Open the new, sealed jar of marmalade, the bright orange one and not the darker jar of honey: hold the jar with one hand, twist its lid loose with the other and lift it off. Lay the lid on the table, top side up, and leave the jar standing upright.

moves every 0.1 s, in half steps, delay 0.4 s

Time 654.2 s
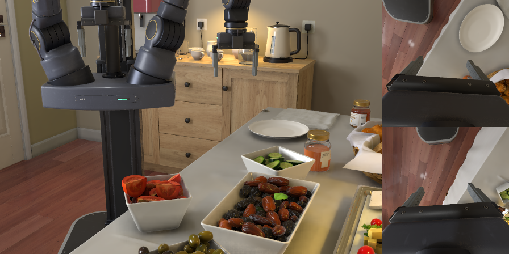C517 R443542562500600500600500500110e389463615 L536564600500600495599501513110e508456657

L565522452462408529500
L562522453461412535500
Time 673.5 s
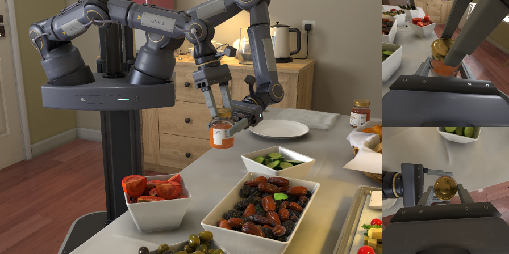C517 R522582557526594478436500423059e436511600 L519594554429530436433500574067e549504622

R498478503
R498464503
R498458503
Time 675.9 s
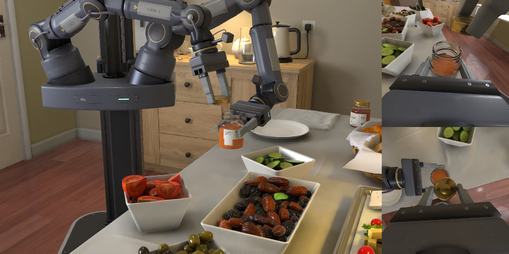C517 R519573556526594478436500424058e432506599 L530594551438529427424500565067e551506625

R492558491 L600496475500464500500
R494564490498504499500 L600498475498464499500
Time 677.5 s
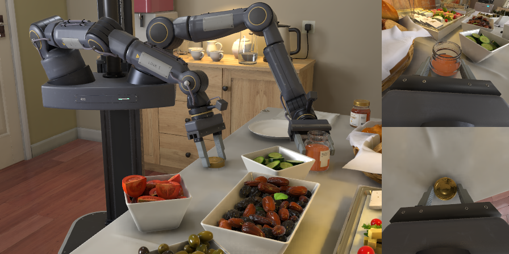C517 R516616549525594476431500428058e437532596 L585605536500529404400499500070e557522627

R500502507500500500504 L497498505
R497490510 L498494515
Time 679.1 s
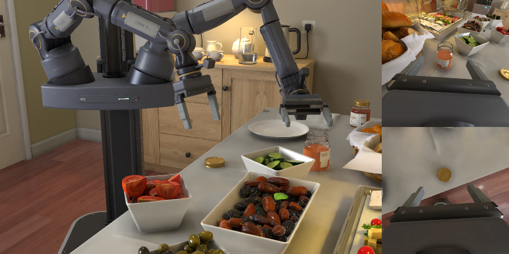C517 R509589556525594476431500428110e426504595 L584592560500529404400499500110e556505641

hold
R499498502
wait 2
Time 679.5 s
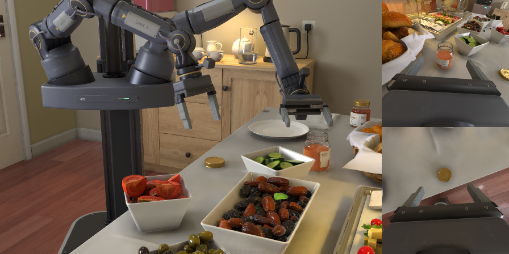C517 R509589556525594476431500428110e426504595 L584592560500529404400499500110e556505641

hold
hold
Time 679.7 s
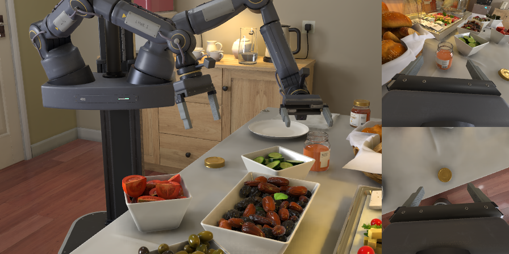C517 R509589556525594476431500428110e426504595 L584592560500529404400499500110e556505641

hold
hold
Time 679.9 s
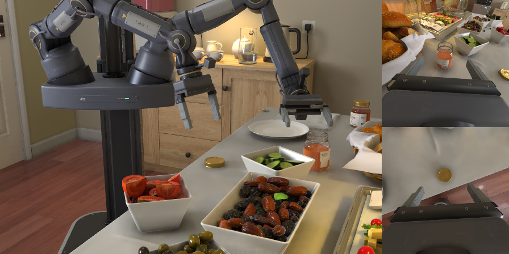C517 R509589556525594476431500428110e426504595 L584592560500529404400499500110e556505641

hold
hold
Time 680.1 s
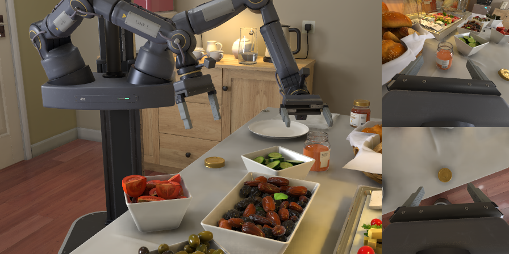C517 R509589556525594476431500428110e426504595 L584592560500529404400499500110e556505641

hold
hold
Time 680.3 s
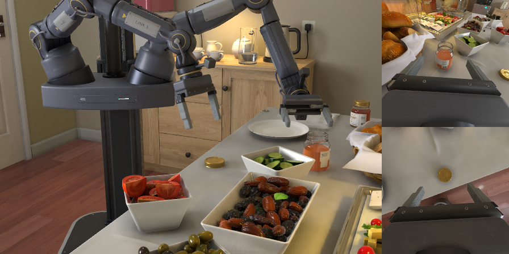C517 R509589556525594476431500428110e426504595 L584592560500529404400499500110e556505641

done
